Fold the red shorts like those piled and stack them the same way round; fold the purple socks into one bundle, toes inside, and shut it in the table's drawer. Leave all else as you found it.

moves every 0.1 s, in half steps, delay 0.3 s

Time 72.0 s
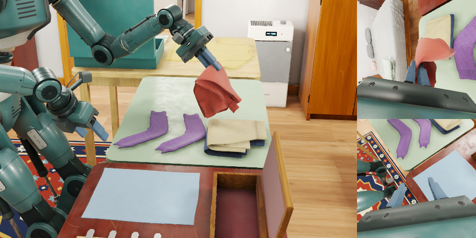C526 R448637512538581545585488449059e369564451 L531620583567567469440574530007e439620638

L526506450496474494500
L523506458498478494500
L516504471500484496500
L509502481500492498500
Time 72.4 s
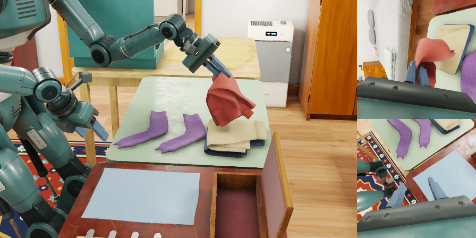C526 R448637512538581545585488449059e369564451 L537621571575564482438577515007e440616623

L503500492498496498500
L500500498
hold
hold
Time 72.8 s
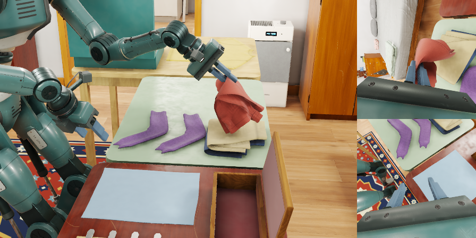C526 R448637512538581545585488449059e369564451 L541622565578562489439578509007e441612615

hold
hold
hold
hold
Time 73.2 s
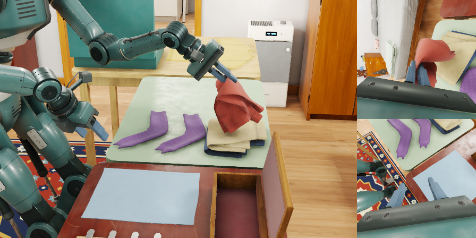C526 R448637512538581545585488449059e369564451 L540622565578562489439579508007e441612615

hold
hold
hold
hold
